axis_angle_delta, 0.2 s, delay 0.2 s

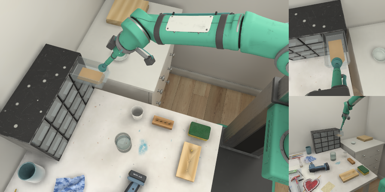R 14 -802 322, 0 -51 -86, -100 0 0, 40. Camera 431 -496 1056, -43 -14 -89, -31 95 0

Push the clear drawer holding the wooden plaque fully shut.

position: 0.0 4.8 -2.3; rotation: -1.00 -0.02 -0.01 3.2
